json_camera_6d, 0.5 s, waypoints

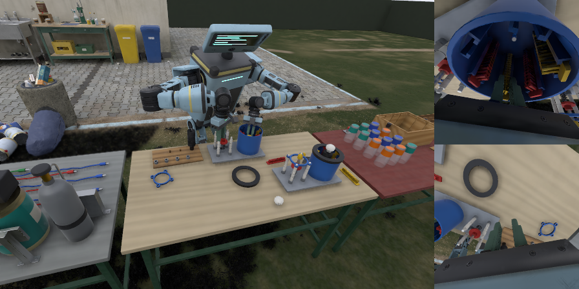R 17 -36 996, -4 81 59, -59 46 -66, 23. L 199 -50 1243, -17 97 16, 96 20 -18, 13. Base. Camera 833, 4 -80 -59
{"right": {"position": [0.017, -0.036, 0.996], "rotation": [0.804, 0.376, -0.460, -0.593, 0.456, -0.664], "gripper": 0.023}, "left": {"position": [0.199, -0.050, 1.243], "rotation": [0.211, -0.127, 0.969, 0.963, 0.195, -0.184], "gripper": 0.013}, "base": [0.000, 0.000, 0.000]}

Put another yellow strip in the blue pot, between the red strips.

{"right": {"position": [0.017, -0.035, 0.996], "rotation": [0.804, 0.376, -0.460, -0.593, 0.456, -0.664], "gripper": 0.023}, "left": {"position": [0.198, -0.047, 1.246], "rotation": [0.210, -0.123, 0.970, 0.964, 0.194, -0.184], "gripper": 0.009}, "base": [0.000, 0.000, 0.000]}
